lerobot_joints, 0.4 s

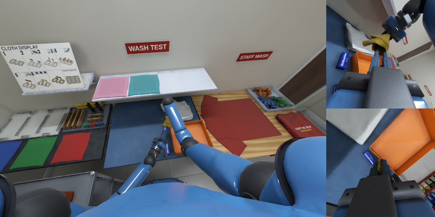R joints -14 27 73 -11 -103 42, 578 -132 998, -1 -19 -98, -51 -85 17, 14. L joints -40 -14 89 -145 -15 -170, 460 -57 1020, 85 -52 -4, -35 -63 69, 13. Torso joints 842. Base. Head -6 52. Camera 105 -6 1761, 61 -7 -79, -11 -99 0
{"right_j1.pos": -14.1, "right_j2.pos": 27.0, "right_j3.pos": 72.9, "right_j4.pos": -10.8, "right_j5.pos": -103.1, "right_j6.pos": 42.3, "right_grip.pos": 14, "left_j1.pos": -40.0, "left_j2.pos": -13.9, "left_j3.pos": 89.1, "left_j4.pos": -144.8, "left_j5.pos": -15.4, "left_j6.pos": -170.2, "left_grip.pos": 14, "t1.pos": 842.1, "forward.pos": 0.0, "left.pos": 0.0, "turn_left.pos": 0.0, "pan.pos": -6.1, "tilt.pos": 51.9}

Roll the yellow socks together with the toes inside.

{"right_j1.pos": -13.7, "right_j2.pos": 26.7, "right_j3.pos": 73.3, "right_j4.pos": -10.7, "right_j5.pos": -103.2, "right_j6.pos": 42.0, "right_grip.pos": 8, "left_j1.pos": -40.5, "left_j2.pos": -13.7, "left_j3.pos": 89.0, "left_j4.pos": -142.8, "left_j5.pos": -15.6, "left_j6.pos": -172.3, "left_grip.pos": 14, "t1.pos": 842.1, "forward.pos": 9.2, "left.pos": 72.8, "turn_left.pos": -0.1, "pan.pos": -6.0, "tilt.pos": 52.0}
